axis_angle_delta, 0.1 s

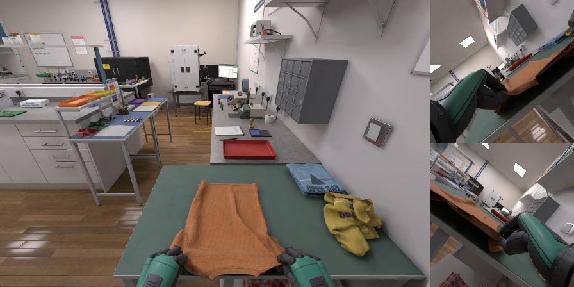R 360 -181 953, 66 14 -74, 72 16 67, 0, tips 15 47 121, 21 58 126, 4 55 124, -12 51 122, -28 53 109. L 361 89 958, 65 -20 -73, -70 21 -68, 0, tips 15 -49 121, 21 -59 127, 4 -54 125, -13 -48 122, -27 -50 109. Base. Head 0 26. Camera 104 0 1450, 89 0 -46, 0 -100 0

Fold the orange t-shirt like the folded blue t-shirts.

right position: -0.9 0.2 -1.4; rotation: 0.00 1.00 0.00 0.5; thumb: 0.4 1.8 -0.9; index: -0.1 -1.9 -0.8; middle: 0.1 -0.7 -0.3; ring: 0.0 0.0 0.0; little: 0.0 0.0 0.0
left position: -0.9 0.3 -1.4; rotation: 0.00 0.55 0.83 1.8; thumb: 0.4 -1.9 -1.1; index: -0.2 2.4 -1.0; middle: 0.1 0.7 -0.4; ring: 0.0 0.0 0.0; little: 0.0 -0.1 0.0
base: 0.0 0.0 0.0
head: 0.0 0.1
